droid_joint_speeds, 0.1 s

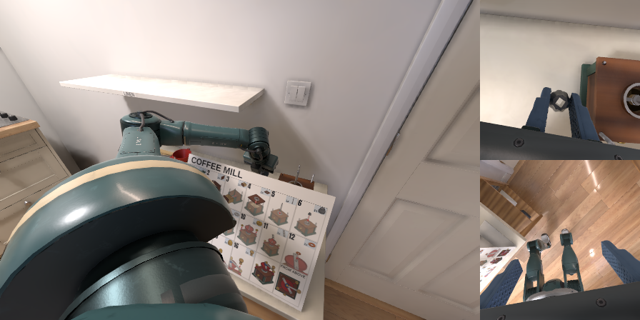R joints 136 36 -104 99 -52 98 -119, 391 -143 418, 0 0 -100, 0 -100 0, 110. L joints 57 86 -68 112 -121 69 59, 441 477 135, 37 26 -89, 45 -89 -7, 26. Torso joints 412. Base. Head 57 34. Camera 77 74 558, 45 69 -56, 84 -54 0

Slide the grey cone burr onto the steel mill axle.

[-0.01, 0.01, -0.01, 0.03, -0.01, -0.03, 0.01, 0.00, 0.69, -0.45, -0.16, 0.02, 0.06, 0.59, 0.28, 1.00, 0.012, 0.000, 0.000, 0.00, 0.00, 0.00]
